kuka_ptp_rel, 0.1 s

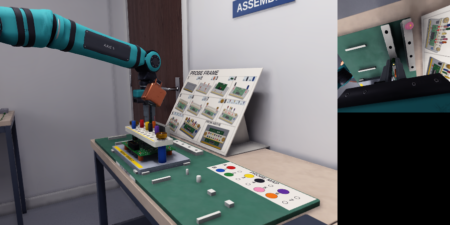R joints -16 0 103 0 77 110, 634 165 78, 0 0 -100, 100 -7 0, 11. Camera 178 -729 265, 51 84 -16, 85 -52 -3

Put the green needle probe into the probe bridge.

PTP_REL {A1 0.03, A2 -0.13, A3 -0.85, A4 0.00, A5 0.98, A6 -0.03}
GRIP(0.5)
